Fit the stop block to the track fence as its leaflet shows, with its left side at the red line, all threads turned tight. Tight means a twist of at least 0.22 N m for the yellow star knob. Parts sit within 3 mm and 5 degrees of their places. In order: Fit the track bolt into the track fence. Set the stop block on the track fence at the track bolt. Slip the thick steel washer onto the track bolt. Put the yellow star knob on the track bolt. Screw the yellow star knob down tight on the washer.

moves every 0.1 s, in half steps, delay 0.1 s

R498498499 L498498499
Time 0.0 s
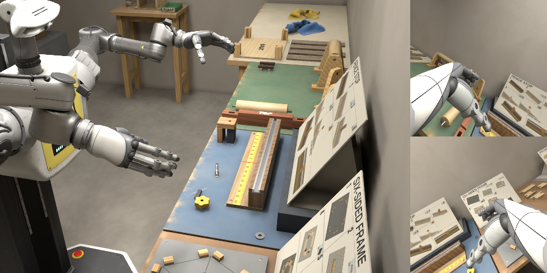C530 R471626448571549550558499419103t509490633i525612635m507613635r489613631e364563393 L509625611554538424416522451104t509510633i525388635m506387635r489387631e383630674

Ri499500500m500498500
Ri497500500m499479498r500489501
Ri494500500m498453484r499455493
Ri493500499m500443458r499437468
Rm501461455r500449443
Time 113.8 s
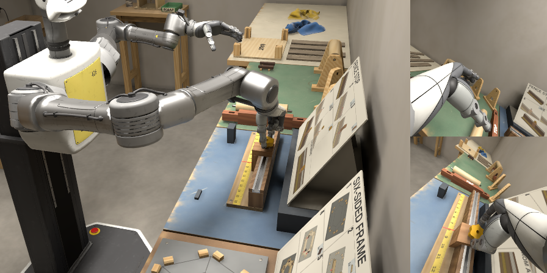C530 R543661519500600500554500584020t514525634i516575635m507548569r489545561e461605446 L519625646553538424416522451104t509510633i525388635m506387635r489387631e393630710

R498498501499552498500t503536487
R498496501499552498500t503536487
R498496501502550499500t503536487e496472507
R498498501502540499500t502536487
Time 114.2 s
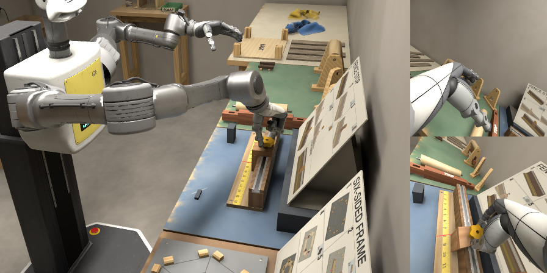C530 R543661519500600500582500558021t514524634i516574635m507549568r489547560e458598445 L519625646553538424416522451104t509510633i525388635m506387635r489387631e393630710

R498496499499526498500t502536487
R498496499499514498500t502536487
Rt502536487
Rt502536487
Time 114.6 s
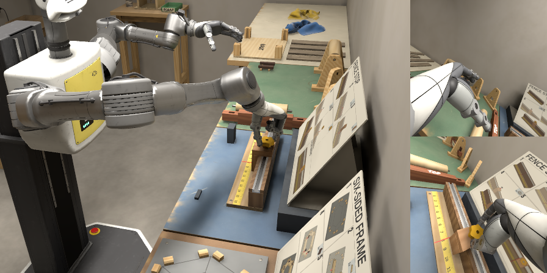C530 R543661519500600500590500544021t514524634i517574635m507549568r489547560e458596445 L519625646553538424416522451104t509510633i525388635m506387635r489387631e393630710

Rt502536487
Rt502536487
Rt502536487
Rt502536487
Rt502536487
Rt502536487
Rt502536487
Rt502536487
Rt502536487
R498496499500512500500t502536487
R498496499500532500500t502536487
R498496499500548500500t503536487
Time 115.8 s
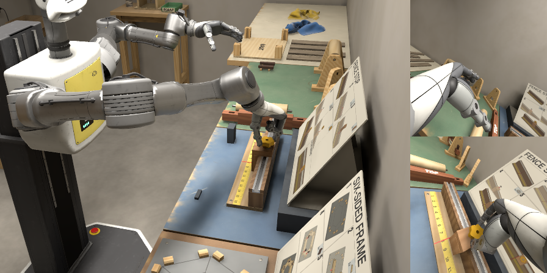C530 R543661519500600500592500538021t514524634i517574635m507549568r489547560e458596446 L519625646553538424416522451104t509510633i525388635m506387635r489387631e393630710

R498496499500552500500t503536487
R498496499500552500500t503536487e516488531
R498496499500552500500t503536487
R498496499500552500500t503536487
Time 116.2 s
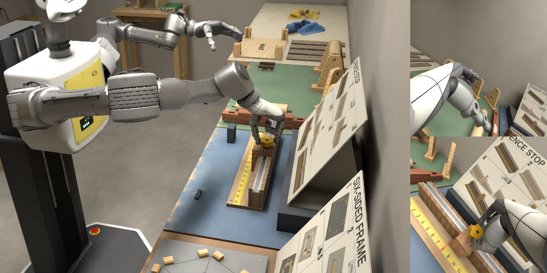C530 R543661519500600500600500502021t514524634i517574635m507549568r489547560e460594449 L519625646553538424416522451104t509510633i525388635m506387635r489387631e393630710

R498496499499554498500t503536487
R498496499498546499500t502536487
R498496499498532501500t502536487
R498496499500518500500t502536487
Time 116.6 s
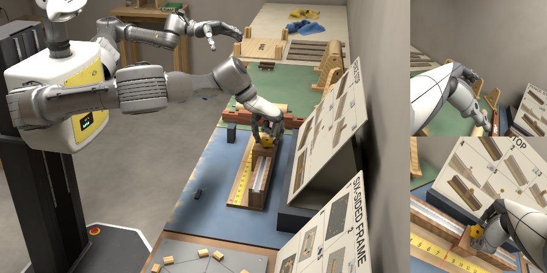C530 R543661519500600500595500468021t514524634i517574635m507549568r489547560e463593456 L519625646553538424416522451104t509510633i525388635m506387635r489387631e393630710

R498496499500508500500t502536487
Rt502537487
Rt502536487
Rt502536487
R498496499500512500500t503537487e505490517
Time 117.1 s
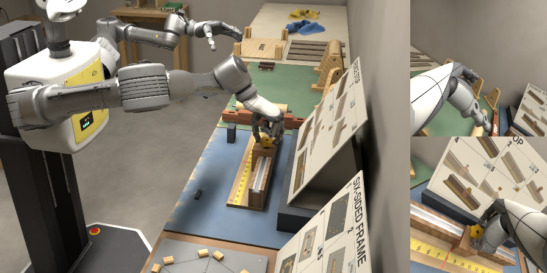C530 R543661519500600500593500463021t514524634i517574635m507549568r489547560e464593458 L519625646553538424416522451104t509510633i525388635m506387635r489387631e393630710

R498496499500530500500t503537487
R498496499500540500500t503537487
R498496499500544500500t503537487
R497496497500544500500t503536487
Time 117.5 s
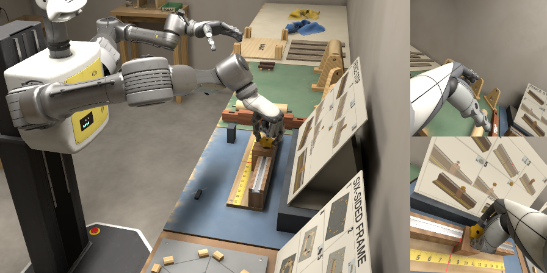C530 R543661519500600501584500445021t514524634i518574635m507549568r489547560e466591462 L519625646553538424416522451104t509510633i525388635m506387635r489387631e393630710

R498496499498544501500t503537487
R498498499498540501500t503537487
R495498495498532501500t503537487
R492498494500520500500t503536487
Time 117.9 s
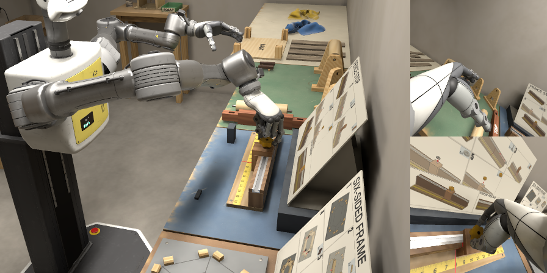C530 R544661519500600500565500424020t514525634i518574635m507549568r489547560e469592470 L519625646553538424416521451104t509510633i525388635m506387635r489387631e393630710

Rt503536487
Rt503536487
Rt503536487
Rt503536487
R495498497500500500500t504536487
Rt504536487
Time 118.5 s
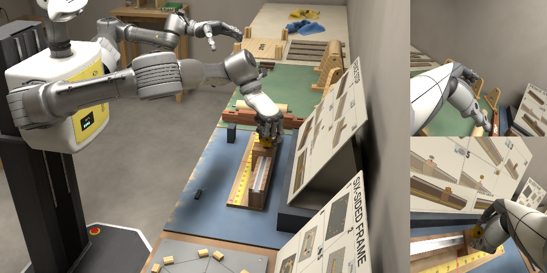C530 R544661519500600501561500420020t514525634i519574635m507549568r489547560e470592472 L519625646553538424416522451104t509510633i525388635m506387635r489387631e393630710

Rt504536487
Rt504536487
Rt502523494i501479494
Rt500504499i500496499
Rt500499500i500501500
R495498497
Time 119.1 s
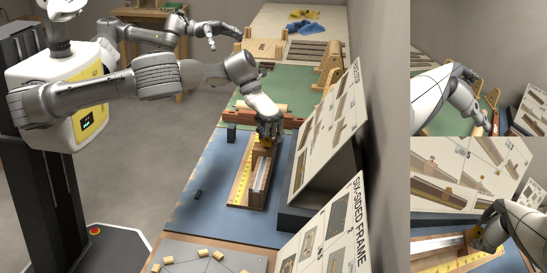C530 R544661519501600501561500421021t514524634i519575635m507549568r489547560e470592472 L519625646553538424415522451104t509510633i525388635m506387635r489387631e393630710

Rt500500499
R498498499t500500499i500500499
Rt499497500i500503500
Rt499492500i499508500m500499505r500498504
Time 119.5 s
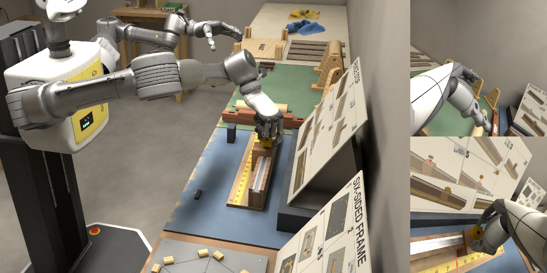C530 R544661519500600501561500420025t514522633i519577635m507549568r489547560e470592472 L519625646553538424415522451104t509510633i525388635m506387635r489387631e393630710

Rt498491500i498512500m500498508r500499505
Rt498491500i498512500m500498508r500499506
Rt499492500i499511500m500500506r500499506
Rt498491500i499510500m500500504
